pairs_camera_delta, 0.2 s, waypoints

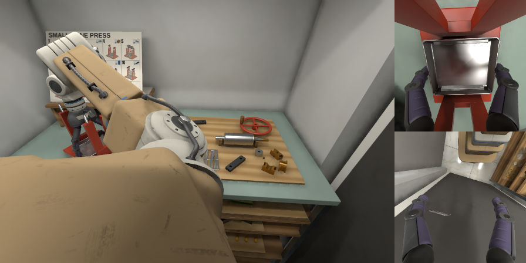R 350 292 -93, 0 81 59, -17 -58 79, 126, tips 0 -74 146, 0 74 147. L -396 43 678, 13 84 53, -50 52 -70, 125, tips 0 75 145, 0 -67 147. Base. Head 80 36. Camera 478, 0 -81 -59

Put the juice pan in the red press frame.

R: position x=+0 y=+0 z=+0 rotation rx=+0.1 ry=+0.0 rz=+0.0 | L: position x=+0 y=+1 z=+1 rotation rx=+0.1 ry=+0.0 rz=-0.2 grip=+1 thumb thumb_x=+0 thumb_y=+3 thumb_z=-1 index index_x=+0 index_y=-4 index_z=+0 | base forward=+0 left=+0 turn_left=+0.0
